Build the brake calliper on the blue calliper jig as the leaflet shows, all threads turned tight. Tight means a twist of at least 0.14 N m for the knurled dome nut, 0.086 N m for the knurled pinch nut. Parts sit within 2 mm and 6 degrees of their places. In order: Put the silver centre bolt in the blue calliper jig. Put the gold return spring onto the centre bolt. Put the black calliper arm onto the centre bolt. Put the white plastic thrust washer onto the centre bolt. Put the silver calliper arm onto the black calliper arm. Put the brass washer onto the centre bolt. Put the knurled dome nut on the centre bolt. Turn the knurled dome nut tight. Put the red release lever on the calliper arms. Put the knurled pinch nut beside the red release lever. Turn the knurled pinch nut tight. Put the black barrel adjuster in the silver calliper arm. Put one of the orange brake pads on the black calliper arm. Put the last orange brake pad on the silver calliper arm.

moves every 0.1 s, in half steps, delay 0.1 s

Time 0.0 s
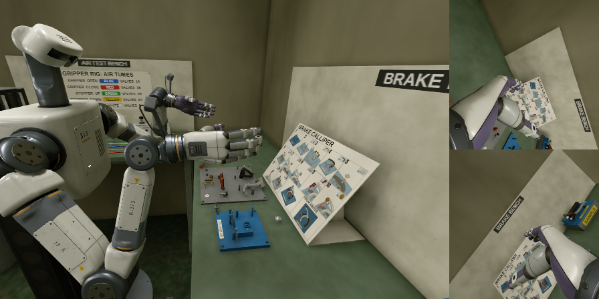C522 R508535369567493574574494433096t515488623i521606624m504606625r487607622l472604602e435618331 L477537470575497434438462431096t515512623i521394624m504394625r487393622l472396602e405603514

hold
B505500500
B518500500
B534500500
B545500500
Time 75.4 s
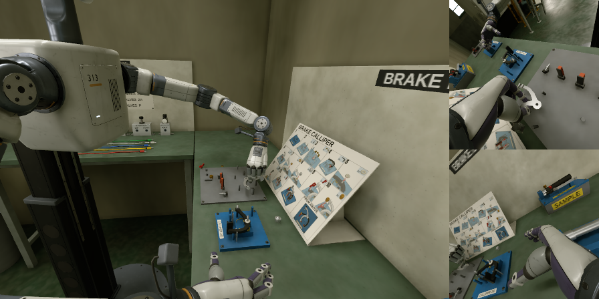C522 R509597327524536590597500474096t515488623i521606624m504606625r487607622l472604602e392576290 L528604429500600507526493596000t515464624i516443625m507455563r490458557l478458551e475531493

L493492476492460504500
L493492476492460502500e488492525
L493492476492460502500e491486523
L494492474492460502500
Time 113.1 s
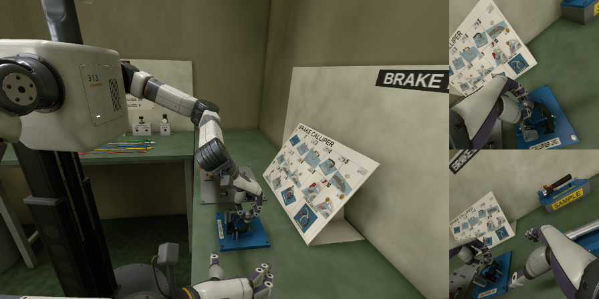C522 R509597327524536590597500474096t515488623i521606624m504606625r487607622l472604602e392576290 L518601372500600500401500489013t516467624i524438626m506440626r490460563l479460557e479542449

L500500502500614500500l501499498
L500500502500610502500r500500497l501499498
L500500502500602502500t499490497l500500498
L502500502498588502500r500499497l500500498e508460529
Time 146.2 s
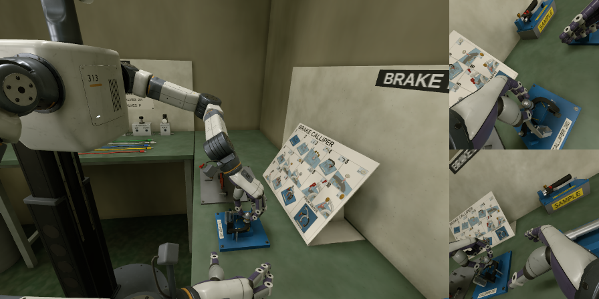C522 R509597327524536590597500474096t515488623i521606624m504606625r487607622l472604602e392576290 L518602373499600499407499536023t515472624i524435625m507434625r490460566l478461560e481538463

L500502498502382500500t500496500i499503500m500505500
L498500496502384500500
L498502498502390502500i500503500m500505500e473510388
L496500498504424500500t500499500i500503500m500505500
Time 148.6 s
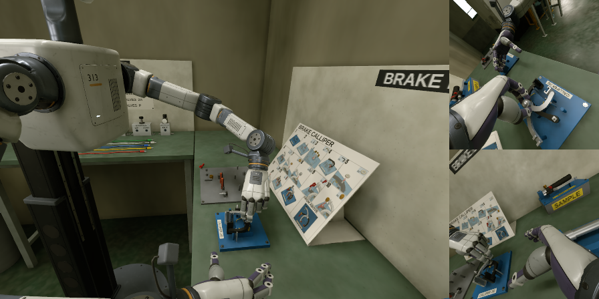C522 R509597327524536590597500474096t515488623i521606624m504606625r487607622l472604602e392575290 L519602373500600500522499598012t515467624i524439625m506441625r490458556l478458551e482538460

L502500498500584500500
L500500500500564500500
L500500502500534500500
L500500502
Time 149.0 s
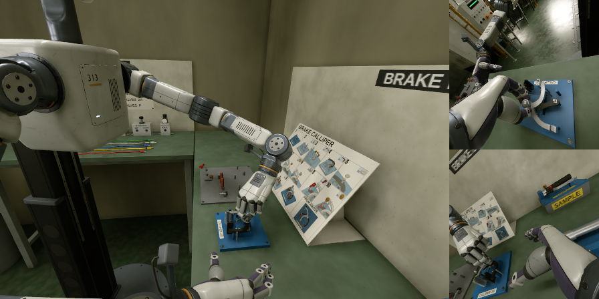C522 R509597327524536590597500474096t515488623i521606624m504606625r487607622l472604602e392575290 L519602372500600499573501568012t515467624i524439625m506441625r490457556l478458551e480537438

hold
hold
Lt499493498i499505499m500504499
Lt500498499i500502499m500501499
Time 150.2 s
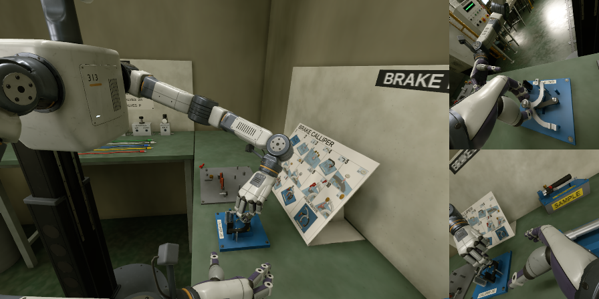C522 R509597327524536590597500474096t515488623i521606624m504606625r487607622l472604602e392575290 L519602372500600500574500568022t515472624i524435625m506436625r490457556l478458551e479536436

L500500502500442500500i499499500r501503505l501502506e516512599
L500498504500422500500r500501506l500500504
L496498504500414500500l500500503
L496500500498410500500r500500504l500500502e502494602
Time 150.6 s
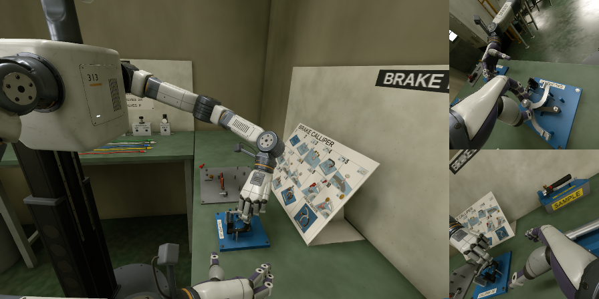C522 R509597327524536590597500474096t515488623i521606624m504606625r487607622l472604602e392575290 L519602373500600501542499591023t515472624i523434625m506434625r490459562l478460556e481538451

L496500498498414500500r500500502
L498500498498422500500r500500502
L498500500498426500500r500500501l501500501
L498500500498430500500t500499500e503480524
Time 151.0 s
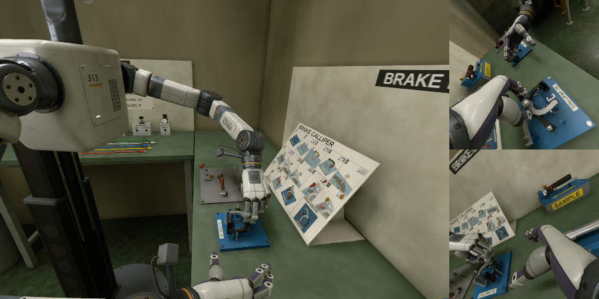C522 R509597327524536590597500474096t515488623i521606624m504606625r487607622l472604602e392576290 L519602373500600501492499600023t515472624i523434625m506434625r490459565l478460558e482535467

L498500500498432502500
L498500498500430502500l500501501
L498500500500426500500
L498500498500414500500
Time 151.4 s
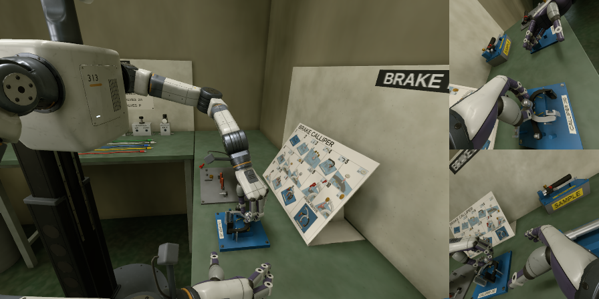C522 R509597327524536590597500474096t515488623i521606624m504606625r487607622l472604602e392576290 L518602373499600500442499582022t515472624i523434625m506434625r490460566l479461559e482532470

L500500498500398500500
L500500496500388500500e492538435
L500500496502386498500
L500500496502384498500
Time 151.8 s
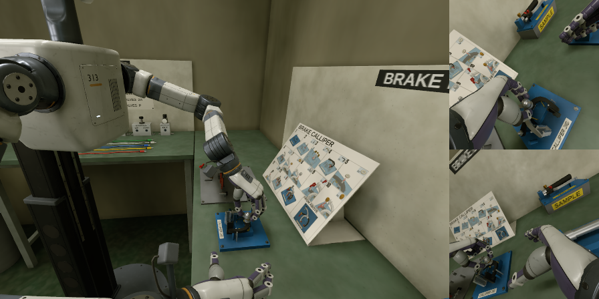C522 R509597327524536590597500474096t515488623i521606624m504606625r487607622l472604602e392575290 L518602372499600499403500526022t515472624i523434625m506434625r490460566l479461560e481539463

L500502498502384500500t500496500i500505500m500505500e482528391
L500500498502384502500t500495500
L498500498502388502500i500505500m500505500e479498387
L496502498502424502500t500501500i500505500m500501500
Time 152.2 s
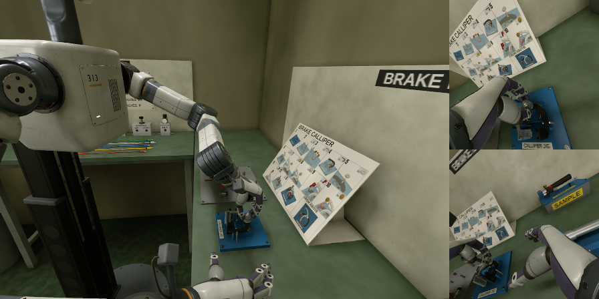C522 R509597327524536590597500474096t515488623i521606624m504606625r487607622l472604602e392576290 L519602372500600499414499450016t515469625i523438626m506438626r490460566l479461560e478545443

L498500500502470500500t500499500i500501500m500502499
L498502502502530500500t501494498i500502499m500505498l500500499e510490527
L498500504502578500500t501490497i499504498m499506497r500500497l501500498
L498500504502604500500t501488497i499505498m499507497l501500497
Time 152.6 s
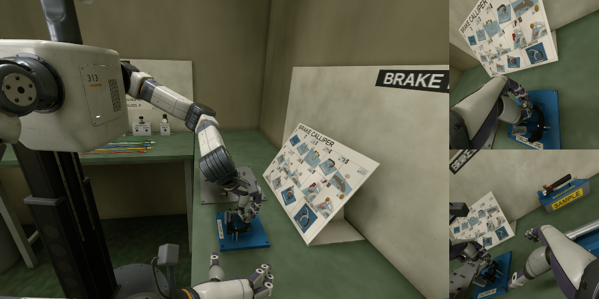C522 R509597327524536590597500474096t515488623i521606624m504606625r487607622l472604602e392576290 L519602372501600500418500442014t515468624i524440625m507438626r490460566l478461559e476544436

L498500504500612502500i499505498r500500497
L500500502500612502500t499490497m500506498r500500497l501499497
L500500502500612502500i499506498r500500497
L500500502500612500500t498491497r500500497l500500498e509466585
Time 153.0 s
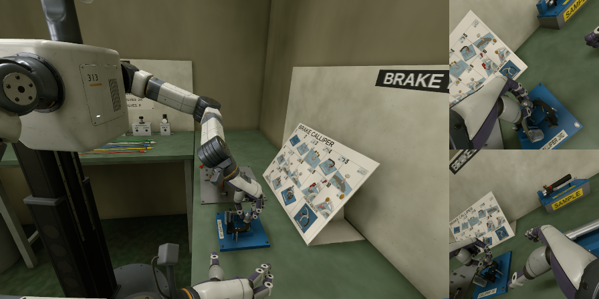C522 R509597327524536590597500474096t515488623i521606624m504606625r487607622l472604602e392575290 L518602372500600501401500514012t517466624i524439625m506438625r490460562l479461556e481540455

L500500504498612500500r500500497l500500498
L500500504498598502500
L502500502498584502500r500499497l500499498
L502500502498572500500e508468506
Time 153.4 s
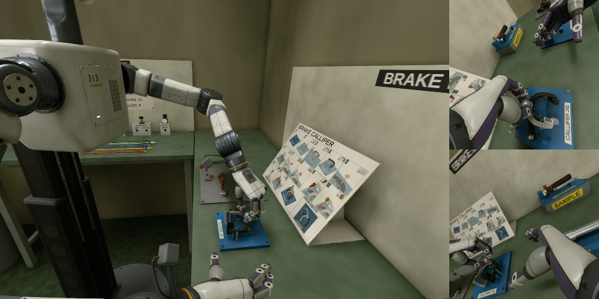C522 R509597327524536590597500474096t515488623i521606624m504606625r487607622l472604602e392576290 L518602372500600501435499576012t516466624i524439625m506438626r490460558l479460553e482533468

L502500502498568500500
L502500502500566500500t498491497r499499499l500499499
L504500502500566502500
L502500500500566502500
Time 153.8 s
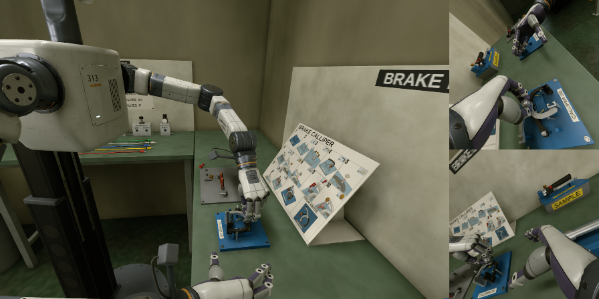C522 R509597327524536590597500474096t515488623i521606624m504606625r487607622l472604602e392576290 L518602373501600501476499597012t516466624i524440625m506438626r490459557l478459552e483529469

L502500500498564502500r500498499l500499499
L502500500498564500500
L502500500498564500500
L502500500500564500500
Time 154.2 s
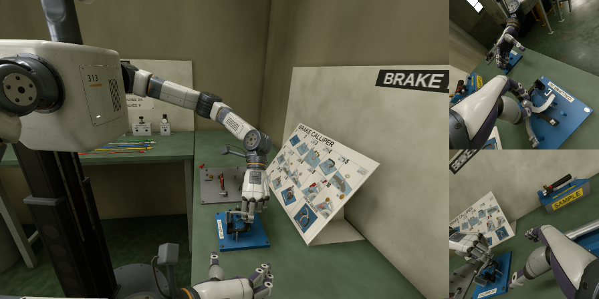C522 R509597327524536590597500474096t515488623i521606624m504606625r487607622l472604602e392576290 L519602373500600500520500598012t516466624i524440625m506438626r490457556l478458551e482536463

L502500500500564500500
L502500500502564500500
L502500498502564500500
L502500498500554500500t497491497m500507497
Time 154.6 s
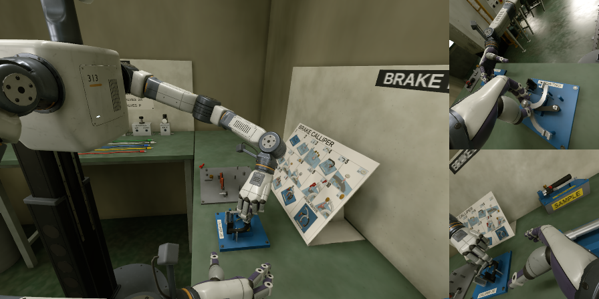C522 R509597327524536590597500474096t515488623i521606624m504606625r487607622l472604602e392576290 L519602373500600500560500580012t516466624i524440625m506438626r490457556l478458550e481537449

L500498500500532500500
hold
hold
L502500500t497492498i500504499m500505498
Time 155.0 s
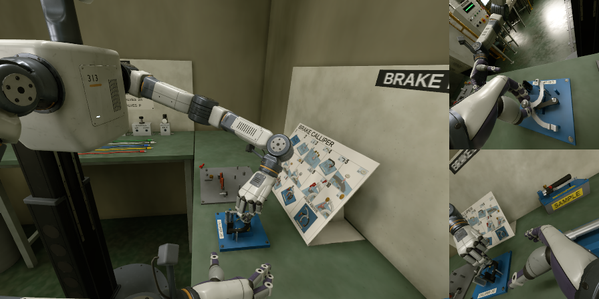C522 R509597327524536590597500474096t515488623i521606624m504606625r487607622l472604602e392576290 L519602373500600500574501567012t515467624i523440625m506439625r490457556l478458550e479536436

Lt499497499i500502499m500502499
Lt500501500i500499500m500499500
Lt500503500i500497500m500497500
Lt500503500i500497500m500497500
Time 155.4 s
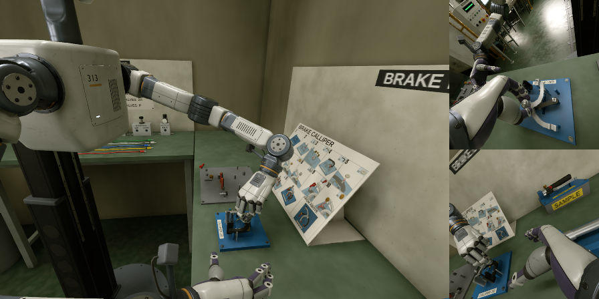C522 R509597327524536590597500474096t515488623i521606624m504606625r487607622l472604602e392576290 L519602372500600500574500567014t516468624i524439625m506438626r490457556l478458550e479536435

hold
L500500500500498500500t500501500
L500500500500476500500i500499500m500499500r500501502l500501501e511500549
L500500500500448500500t499501500i500498500r500502506l501502505
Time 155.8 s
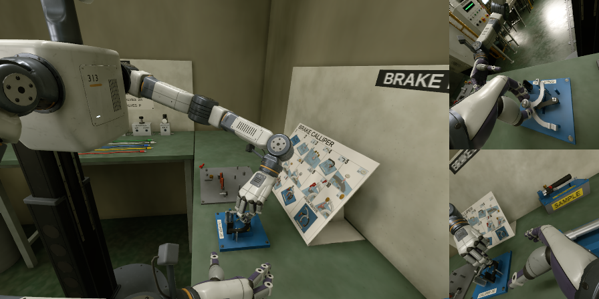C522 R509597327524536590597500474096t515488623i521606624m504606625r487607622l472604602e392576290 L519602372500600500573500568020t516471624i524436625m506435626r490457556l478458550e479536435

L498500504500426500500r500502504l500502504
L498500504498412500500r500503504l501502506
L496500502498404500500r500502504e503492610
L496500500498410500500l501500504
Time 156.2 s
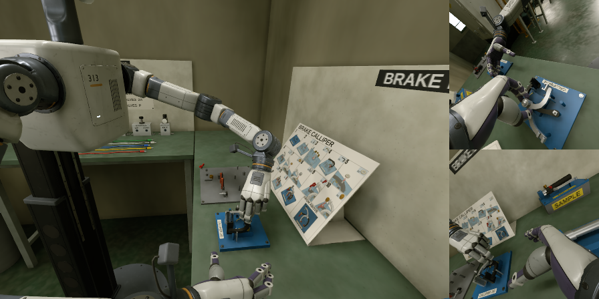C522 R509597327524536590597500474096t515488623i521606624m504606625r487607622l472604602e392576290 L519602373500600501530499595022t515471624i524434625m506434626r490460561l478461556e482537455

L496498498498420500500l500500502
L496500498498426500500r500500502e504474536
L496500498498430500500e496498528
L498500500498432500500r500499501e487536521
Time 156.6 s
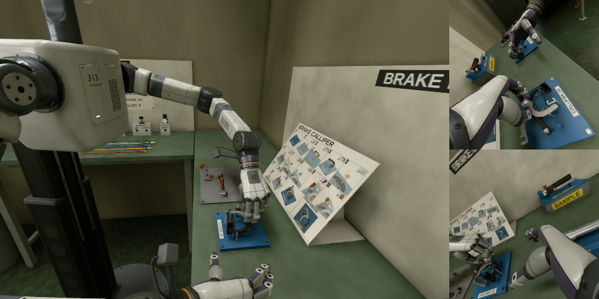C522 R509597327524536590597500474096t515488623i521606624m504606625r487607622l472604602e392576290 L519602373500600500475500597022t515471624i524434625m506434626r490461565l478461559e483532468

L498500500500438500500r500499501e481556511
L502500500500460500500
hold
hold
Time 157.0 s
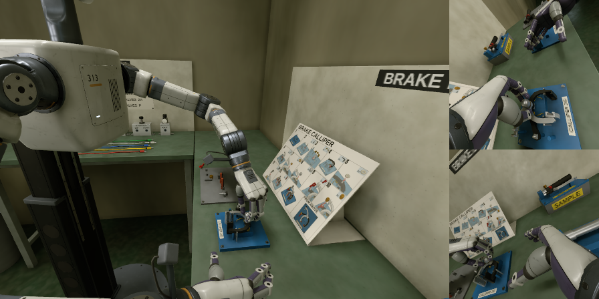C522 R509597327524536590597500474096t515488623i521606624m504606625r487607622l472604602e392576290 L518602373500600500444500583022t515471624i524434625m506434626r490460566l478461559e480539471

Lt500496500i500504500m500506499
hold
Lt500496500i500504500m500505500
Lt500496500i500504500m500499500
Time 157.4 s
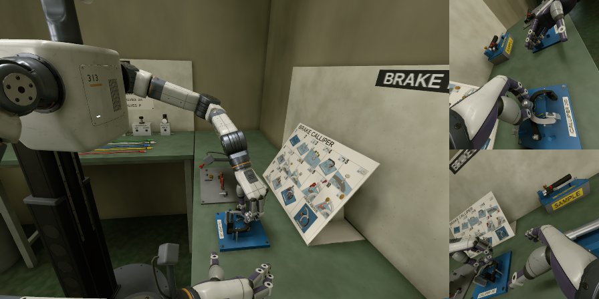C522 R509597327524536590597500474096t515488623i521606624m504606625r487607622l472604602e392576290 L519602373500600500444500583016t515468624i524438625m506438626r490460566l478461559e480539470

Lt501496499i499501500m500502499
Lt501490496i499504498m500506497r500500497l501499498
Lt501487495i498506497m500508496
Lt501490497i499506498m500507497r500500497l501499497
L500498500500508500500t501490497r500500497
L500498500500532500500l500500498
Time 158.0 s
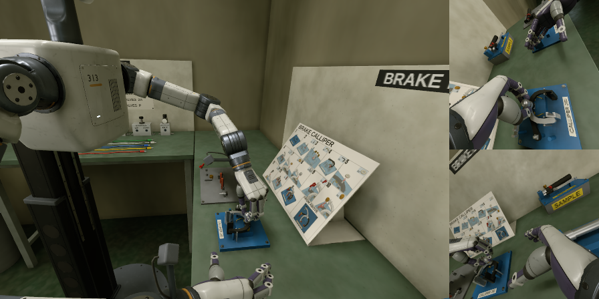C522 R509597327524536590597500474096t515488623i521606624m504606625r487607622l472604602e392576290 L519602373500600500444500583013t515467623i523438625m506438625r490460563l479460557e480539470

L500498502500554500500t501489497r500500497l500500498
L500500500500566500500r500500497l500500498
L500500500500570500500t499487496i499508498m500506498l500499498
L500500500500570500500t499487496m500506498r500499497l500499498
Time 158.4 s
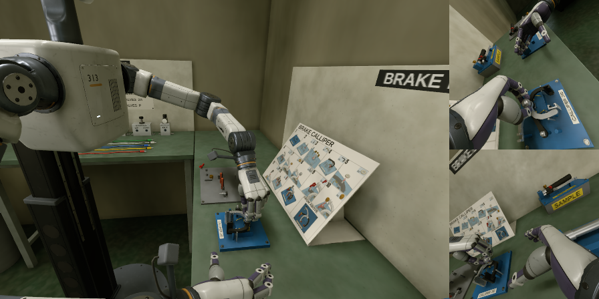C522 R509597327524536590597500474096t515488623i521606624m504606625r487607622l472604602e392576290 L519602373500600500471500596013t517466624i524437625m506440624r490460560l479460554e481537470

L500500500498570500500t498487496i498509497l500499498
L500500500498570500500i498509497m500506498l500499498
L500500500500570500500t497486495r500499499
L498500500500570500500i499510497
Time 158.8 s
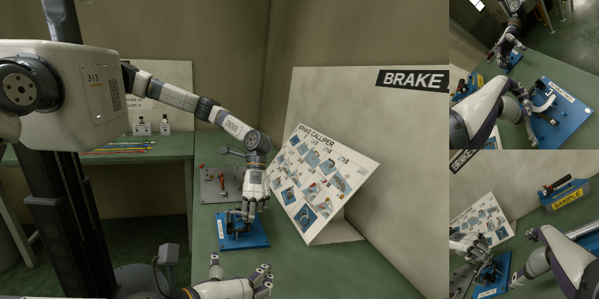C522 R509597327524536590597500474096t515488623i521606624m504606625r487607622l472604602e392576290 L519602373500600499518500598011t518465624i524438625m506440625r490459557l478459552e480541462

L498500500500570500500t496486495r499499499
L500500500502570500500
L500500500502562498500
L498500500502538498500
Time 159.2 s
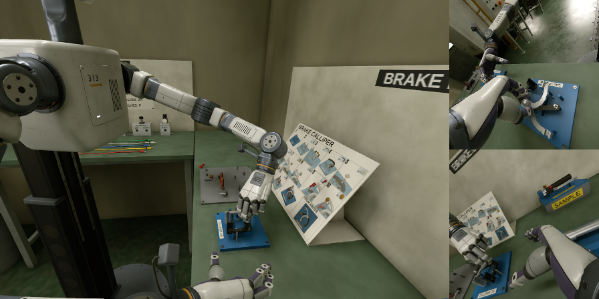C522 R509597327524536590597500474096t515488623i521606624m504606625r487607622l472604602e392576290 L519602372499600499561501579010t518465624i525439625m506441625r490458556l478458551e480539444

hold
L500500502500504500500
Lt495485495r500499500
hold
